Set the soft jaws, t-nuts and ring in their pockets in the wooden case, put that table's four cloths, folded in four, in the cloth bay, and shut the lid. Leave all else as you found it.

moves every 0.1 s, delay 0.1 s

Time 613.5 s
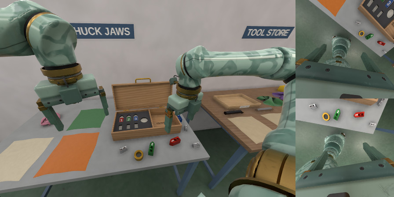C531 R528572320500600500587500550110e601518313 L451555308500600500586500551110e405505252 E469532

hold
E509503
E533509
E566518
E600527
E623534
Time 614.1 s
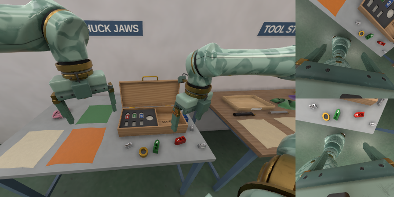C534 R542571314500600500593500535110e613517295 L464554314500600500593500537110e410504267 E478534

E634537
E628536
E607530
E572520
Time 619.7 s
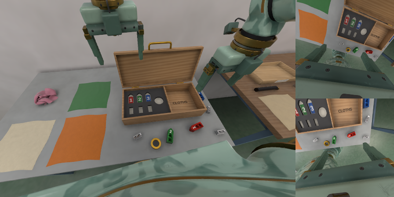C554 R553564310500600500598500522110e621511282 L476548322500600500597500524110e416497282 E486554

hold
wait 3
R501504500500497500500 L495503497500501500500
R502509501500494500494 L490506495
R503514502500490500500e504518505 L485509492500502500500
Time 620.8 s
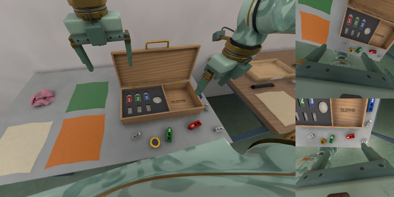C554 R555571311500600500591500541099e622519284 L468552318500600500598500520110e407499279 E486554

R505522503501483500495 L477514489500504500500
R506522502501483500500 L477514488499504500500
R506522503500483500495 L477515488499504500500
R505521503500482500500 L476515488500504501500
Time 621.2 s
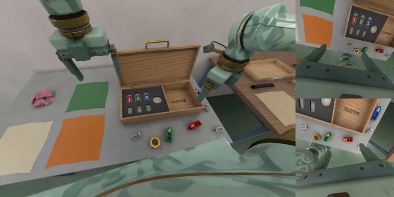C554 R557581313500600500578500563089e624526284 L458559313500600500599500513110e397503275 E486554

R506522503500482500495 L476515488500504501500
R506522503500483500500 L476515488500505500500
R506521503501483500495 L477515488500504500500
R505521503501483500500 L477515488500504500500
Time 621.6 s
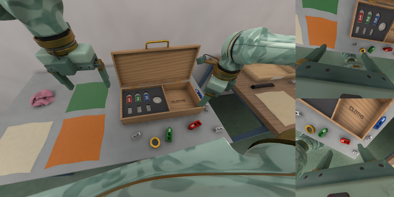C554 R560590314500600500559500581079e625531283 L448565308500600500600500507110e387507269 E486554

R505522502500482500496 L477515488500504500500
R506523501500482500500 L477516488500505500500
R506522500500483500500 L479516488499505501494
R505522497500483500500 L482518488499505501500
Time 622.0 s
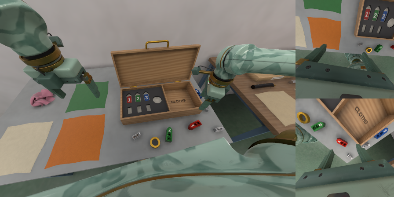C554 R562600315500600500536500593070e626534283 L438572304501600501600499500110e379512262 E486554

R505523495501483501500 L484520489500507500489
R504523493501483501500 L487523489500509500500
R504524492500482500500 L489525488500509500490
R504524491500482500500 L491526488500509500500
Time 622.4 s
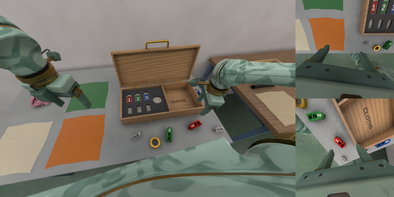C554 R564610314500600500512500599070e627538281 L431581299500600500599500490093e373517257 E486554

R505525490500483500496 L491526489500510500490
R505527489500483500500e501510495 L492526488500510500500
R504527488500483500496 L493525488500510500491
R503526488501484501500 L493522490500509500500
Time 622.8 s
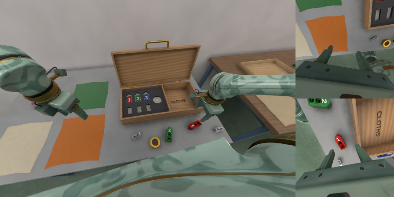C554 R566623309500600499482501598062e627542280 L427594294501600500597499474064e369524253 E486554

R502523489501486501500 L494520491500508501496
R502520490500489500500 L494517492500506501500
R502517491500492500500 L496513494500504500500
R501509495 L498507497
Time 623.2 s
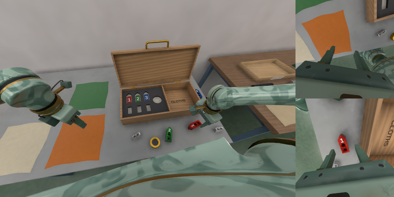C554 R567633305500600500464500593062e627544281 L424602290500600500593500464060e367527251 E486554

R501503498500499500497 L499502499500501500500
R501500500500500500497
hold
R500499500
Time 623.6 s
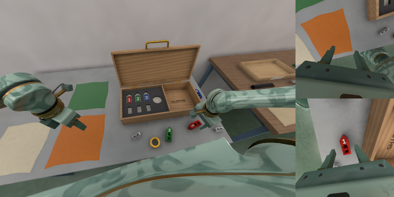C554 R568634304500600500462500592059e627544281 L424603290500600500593500463060e367527250 E486554

hold
hold
hold
R500505500
R500510500500500500497 L500500499
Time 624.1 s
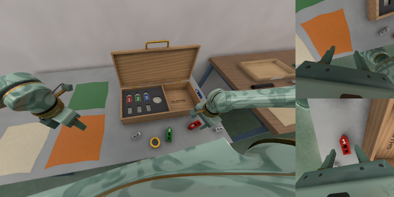C554 R568634304500600500462500592059e627544281 L424603290500600500593500463060e367527250 E486554

R500514500
R500516500
R501518500
R501518500501499500496
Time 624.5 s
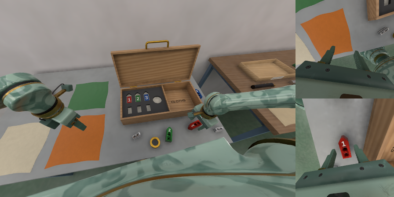C554 R568642304500600500462500592056e625546285 L424603290500600500593500463060e367527250 E486554

R501515501
R500512501
R500506500
hold
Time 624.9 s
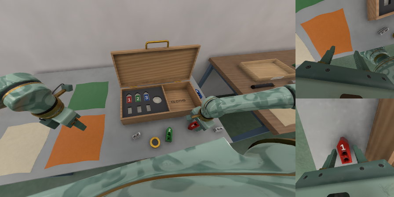C554 R568647304500600500461500592052e623548287 L424603290500600500593500463060e367527250 E486554

hold
hold
R500500500500500500460
R500500500500500500460
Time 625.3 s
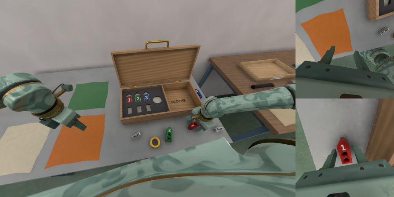C554 R568647304500600500461500592032e623548287 L424603290500600500593500463060e367527250 E486554

R500500500500500500468
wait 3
R500493500500501500500
R499486500500502500500
R499479500500503500500
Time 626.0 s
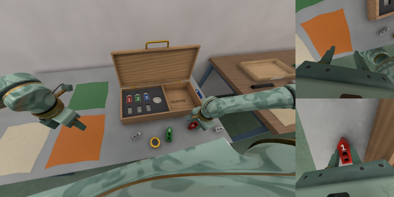C554 R568646304500600500462500592032e623548287 L424603290500600500593500463060e367527250 E486554

R498475500500503500500
R496472501499503500500
R494473502499505500500
R490476504500508500500
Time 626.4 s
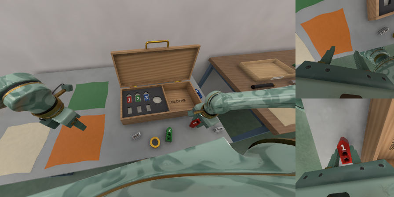C554 R567635305500600500466500594032e626544282 L424603290500600500593500463060e367527250 E486554

R485479506500511500500
R480483508500514500500
R477486510500516500500
R475489510500516499500
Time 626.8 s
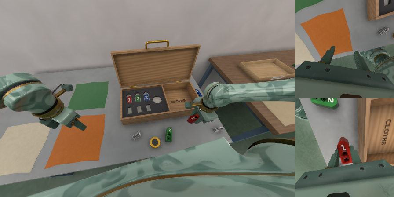C554 R561627307500600500481500598032e624543286 L424603290500600500593500463060e367527250 E486554

R473489511500517500500
R473490510500517500500
R474490510500516500500
R473490511500516500500
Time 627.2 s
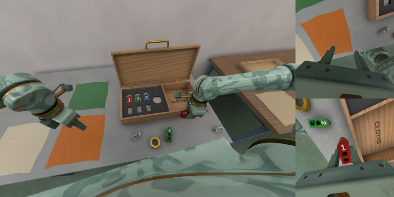C554 R549623312500600500508500600032e614542300 L424603290500600500593500463060e367527250 E486554

R472491511500517500500
R471493512500517500500
R470496512500516500500
R468497513501516500500
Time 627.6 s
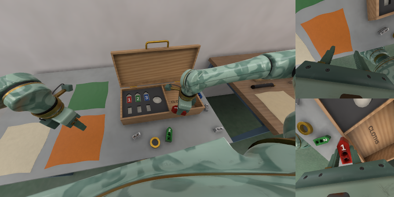C554 R538620317500600500529500596032e606540308 L424603290500600500593500463060e367527250 E486554

R467498514501516501500
R465499514500517501500
R465500514500517500500
R465500514501517500500
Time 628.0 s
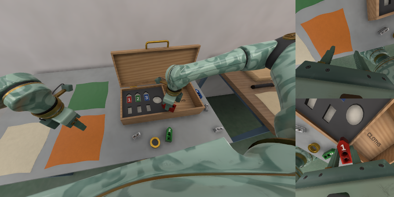C554 R524620323500600500551500586032e592540317 L424603290500600500593500463060e367527250 E486554

R465500514501517500500
R466500514500516501500
R466500514500516501500
R466500514501516500500
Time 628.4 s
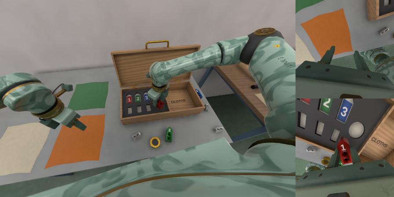C554 R508620330500600499573500568032e574539324 L424603290500600500593500463060e367527250 E486554

R465500514501517500500
R465499514501517500500
R466499515501516501500
R466500515501516501500
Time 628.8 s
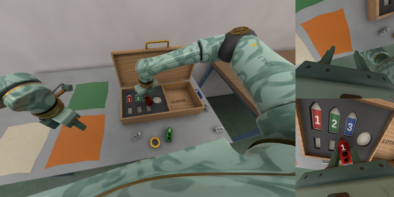C554 R493620336500600500588500548032e558540326 L424603290500600500593500463060e367527250 E486554

R466500514500517500500
R467501514501517500500
R469503513501516501500
R474506511501511501500
